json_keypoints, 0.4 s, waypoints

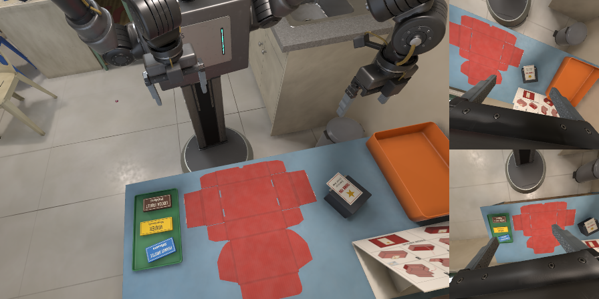R 371 -108 1281, 0 0 -100, 0 100 0, 110. L 545 323 1248, 0 0 -100, 0 100 0, 110. Base. Camera 810 -104 1717, -48 10 -87, 31 95 -6
{"right": {"points": [371.3, -108.3, 1401.0, 371.2, -173.3, 1281.0, 371.2, -43.3, 1281.0]}, "left": {"points": [545.2, 322.7, 1368.3, 545.1, 387.8, 1248.3, 545.2, 257.8, 1248.2]}, "base": [0.0, 0.0, 0.000]}

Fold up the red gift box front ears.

{"right": {"points": [374.4, -109.9, 1373.0, 362.7, -153.6, 1253.1, 383.7, -66.1, 1253.0]}, "left": {"points": [537.2, 315.9, 1341.2, 548.6, 359.6, 1221.2, 527.7, 272.1, 1221.1]}, "base": [0.0, 0.0, 0.001]}
